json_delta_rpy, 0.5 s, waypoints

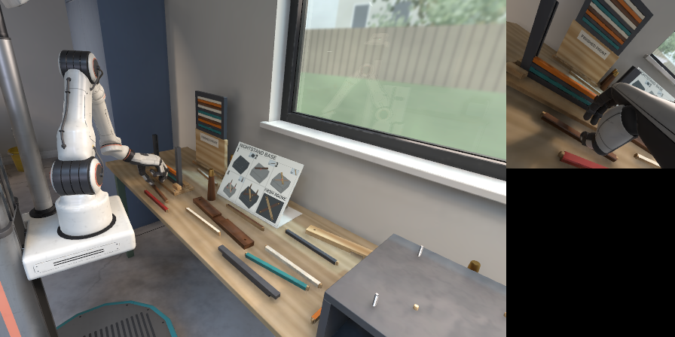R 389 415 829, 23 1 -97, 97 4 23, 26, tips 21 43 177, 33 90 178, 9 90 177, -14 57 94, -30 56 84. Base. Camera 71 -948 1461, 52 77 -38, 84 -54 5

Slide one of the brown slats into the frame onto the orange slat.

{"arm": {"position": {"x": -0.1, "y": -2.9, "z": -44.6}, "rotation": {"roll": 0.0, "pitch": 7.5, "yaw": -0.5}, "thumb": {"thumb_x": 0.1, "thumb_y": 0.1, "thumb_z": 0.0}, "middle": {"middle_x": 0.0, "middle_y": -0.2, "middle_z": 0.0}, "ring": {"ring_x": -0.1, "ring_y": 0.2, "ring_z": -0.3}, "little": {"little_x": -0.1, "little_y": 0.1, "little_z": -0.4}}, "base": {"forward": -0.1, "left": 0.2, "turn_left": 0.0}}
